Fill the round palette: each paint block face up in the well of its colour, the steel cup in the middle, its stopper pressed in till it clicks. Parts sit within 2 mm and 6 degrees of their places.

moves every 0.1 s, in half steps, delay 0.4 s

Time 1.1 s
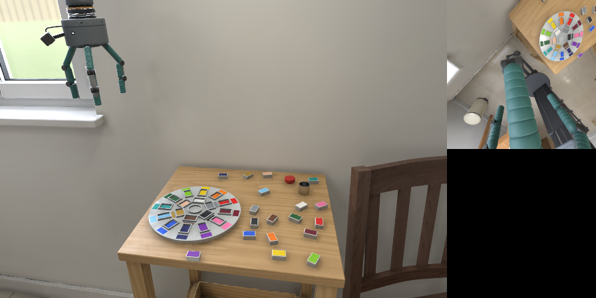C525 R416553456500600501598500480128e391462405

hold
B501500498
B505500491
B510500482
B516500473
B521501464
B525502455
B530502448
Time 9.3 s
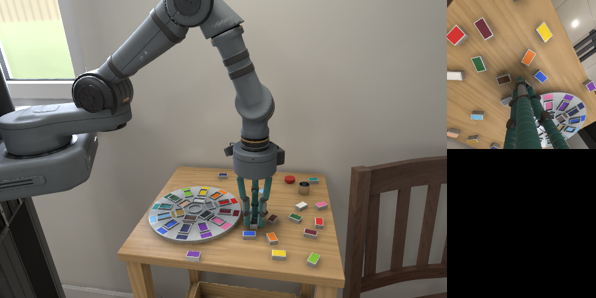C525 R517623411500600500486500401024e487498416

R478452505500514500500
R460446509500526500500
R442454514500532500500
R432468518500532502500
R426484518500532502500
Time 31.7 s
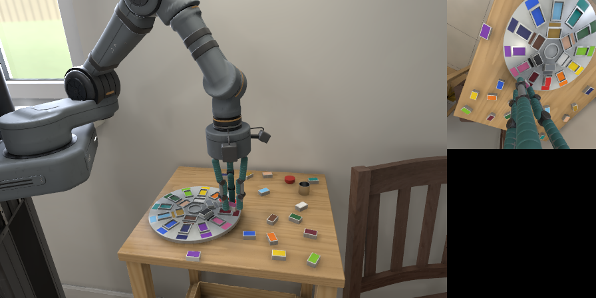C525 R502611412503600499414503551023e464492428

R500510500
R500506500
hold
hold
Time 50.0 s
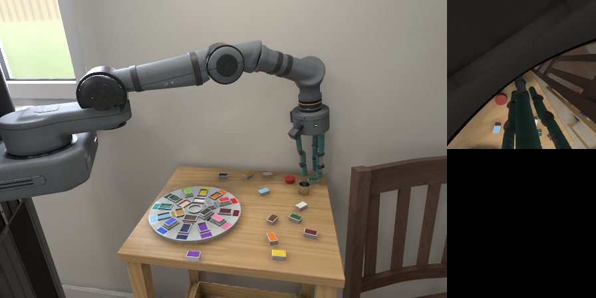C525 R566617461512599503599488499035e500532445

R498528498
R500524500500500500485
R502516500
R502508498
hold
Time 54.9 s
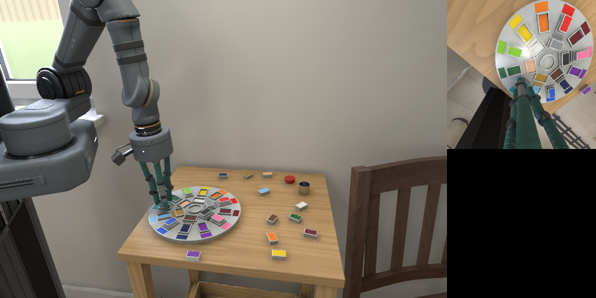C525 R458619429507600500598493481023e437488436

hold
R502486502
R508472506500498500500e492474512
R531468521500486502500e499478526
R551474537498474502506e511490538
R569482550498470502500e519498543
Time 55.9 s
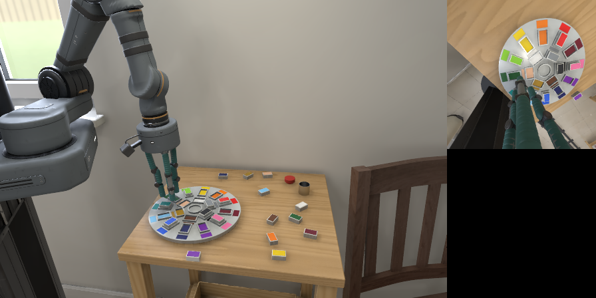C525 R464613433506600500599494491030e438485441

R584502560500468500500
R584504560500468500500
R584506562502468500500
R584508562502468502500
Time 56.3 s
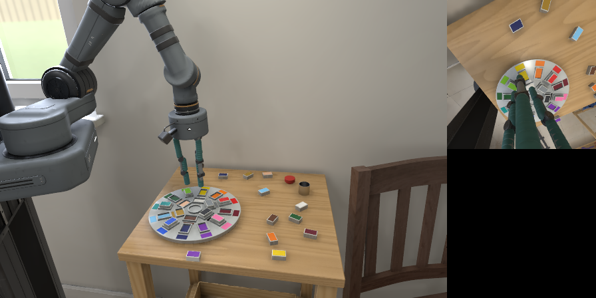C525 R481611446504600500599496514035e446488450

R582510558502468502500
R574514552502468500500
R559516542502470500500
R541518529502472500500
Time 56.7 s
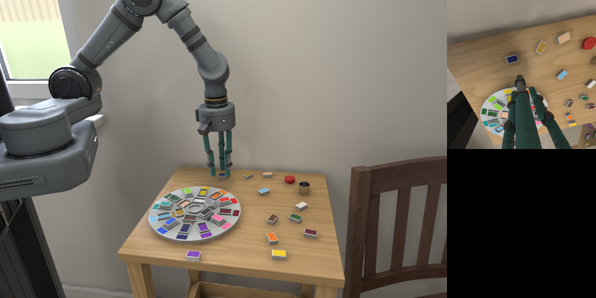C525 R499612459502600499593498537035e457494457

R527518517502474500500e516528508
R512516508502484498500e506518504
R502512502
R500508498
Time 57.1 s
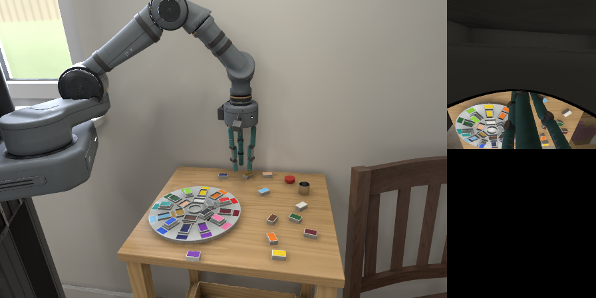C525 R514614471500600500582501558035e469502462

R500506498
R500504500
hold
hold
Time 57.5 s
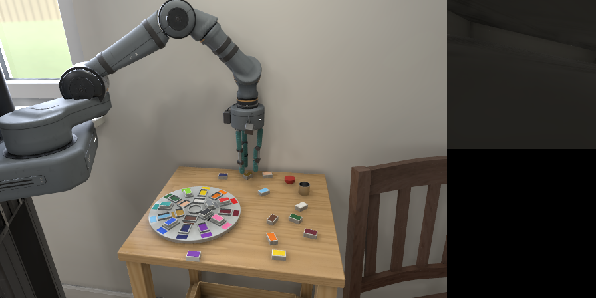C525 R517617473500600500574500567035e472506463

hold
R500516500
R500530500500500500485
R500524502
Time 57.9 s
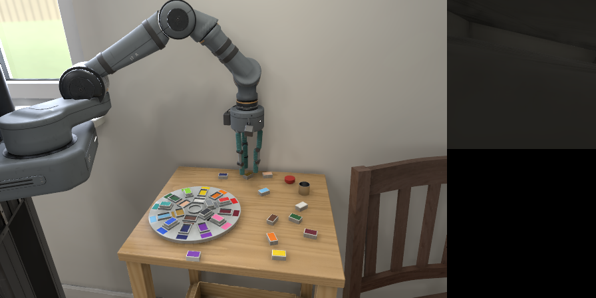C525 R517618473500600500574500567035e472507463

R500510500
hold
hold
hold
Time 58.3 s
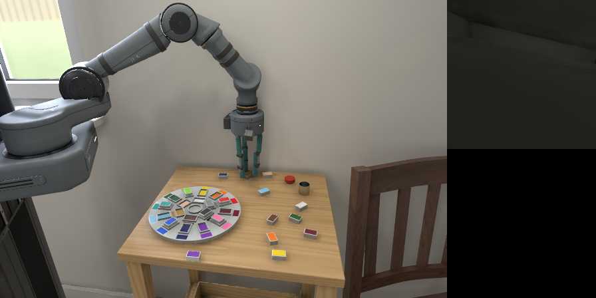C525 R517622473500600500574500567031e473509464

R500484498500500500496
R494470494500504500500
R477462477500528500500
R459462457500554502500
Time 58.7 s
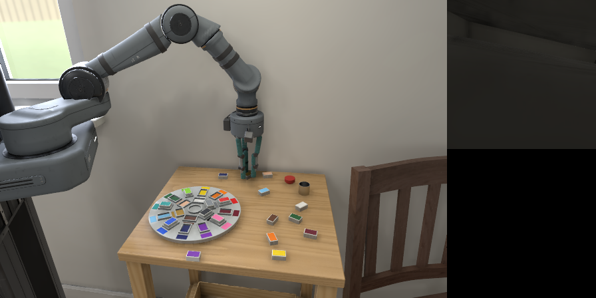C525 R517623473500600500574500567023e474509464

R442468444498566502500
R436478436498568502500
R432486432498568502500
R432488430500568502500e451474463
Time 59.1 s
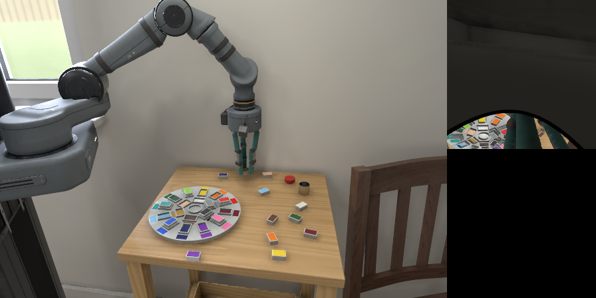C525 R514617470501600501583499556023e471505462

R432492430498566502500
R432496430498568502500
R434500432498568502500
R434500432498566502500
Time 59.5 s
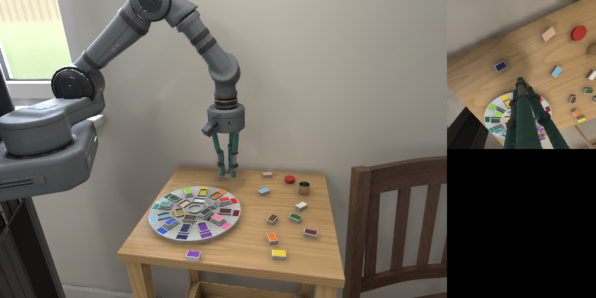C525 R503612457501600500599499515023e461496455

R432502430498566502500
R434506432500568502500
R442510440500568502500
R451514449498566502500
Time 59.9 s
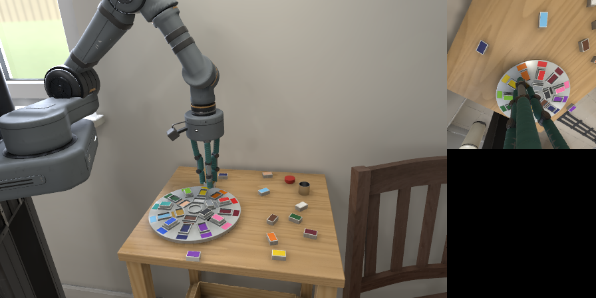C525 R486611440501600500591500459023e451491447

R465516465498562502500
R479516479498552502500
R490514490498530500500
R498512496500510500500
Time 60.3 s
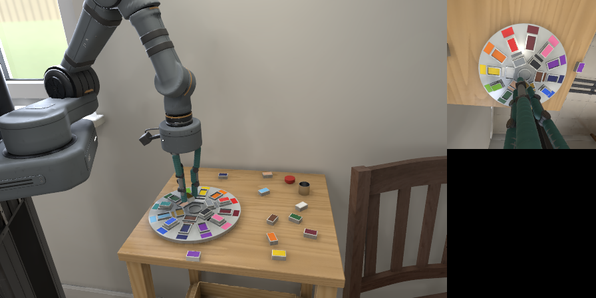C525 R473613426500600501560500420023e445488438

R500510500500502500500
R502506500
hold
hold
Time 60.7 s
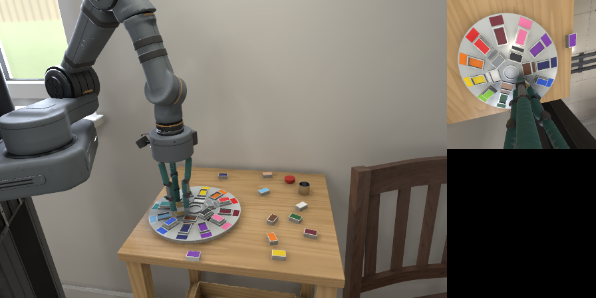C525 R469616422500600500532500405023e444489433

R500502502500502500500
R500504502
R502510502
R500514500500500500510
R500510500500500500506
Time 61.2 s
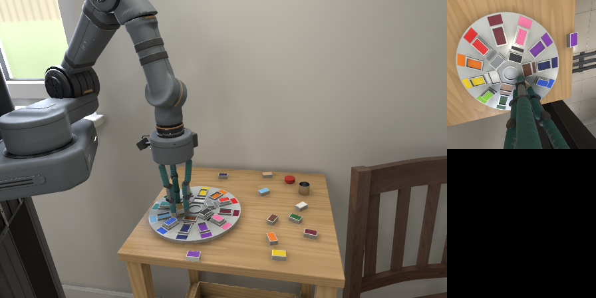C525 R469617422500600500532500405023e445490433

hold
hold
hold
hold
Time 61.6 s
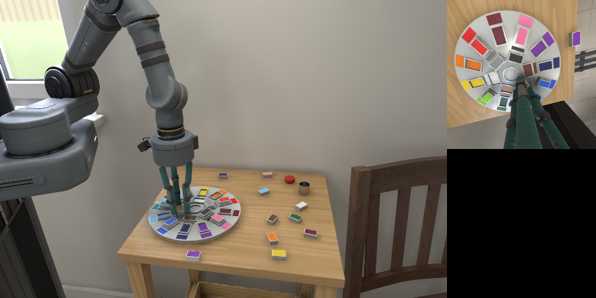C525 R469619422500600500531500405023e447491433

R504486498
R512472496
R536470489500490500500
R562476482500478500506e520504499
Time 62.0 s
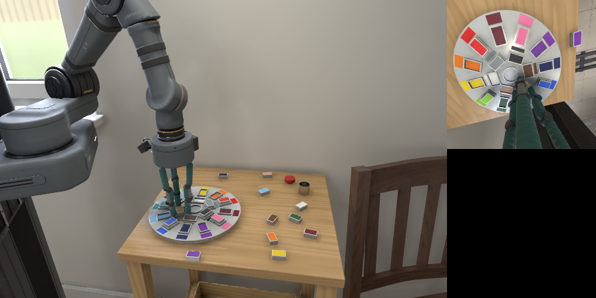C525 R469619422500600500531500405029e447492433

R583484476500472500500e538516493
R593490473500472500500e550522489
R597494471500472500500
R597496471502472500500
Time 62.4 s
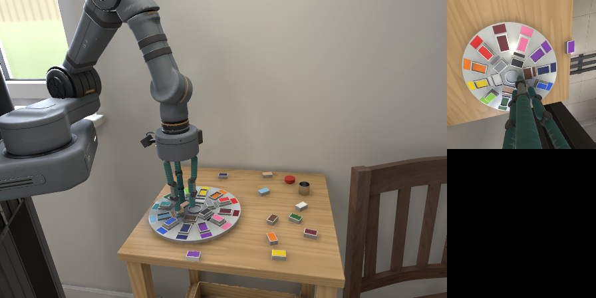C525 R473615421500600500534500406029e446489433

R599500471502472498500
R599502471500474498500
R597502471500474498500
R597504471500472496500
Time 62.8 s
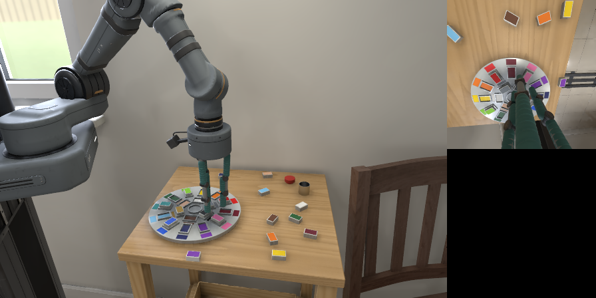C525 R494612415499600500555500416035e456493431

R597508471500472496500
R597508471500474498500
R599512471500474498500
R597514471502472498500
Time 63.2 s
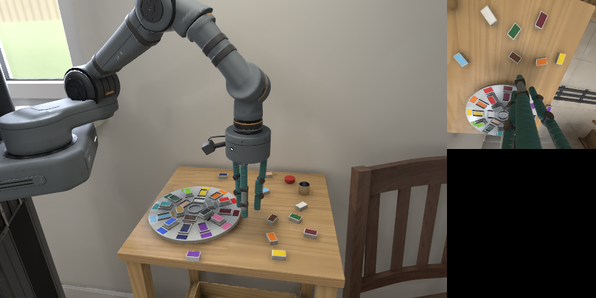C525 R515612409499600500571501429035e471500426

R581516476502472498500
R564518482500474496500
R540518489500480496500
R522514495500488496500
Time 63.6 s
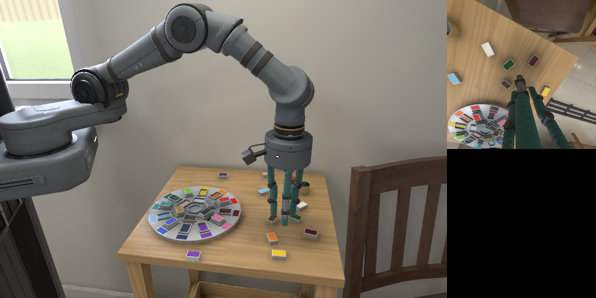C525 R534614404499600499582501443035e486510420

R510508498
hold
hold
hold
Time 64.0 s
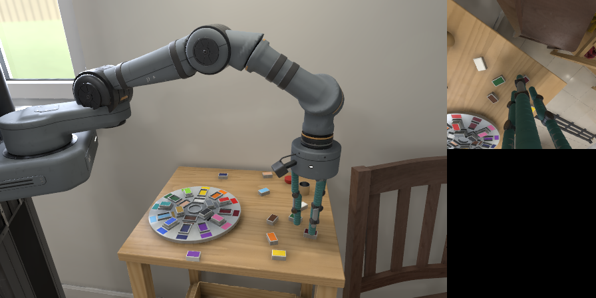C525 R547617400499600500591501459035e496520414

R500516500
R500530500500500500485
R500524500
R502508500
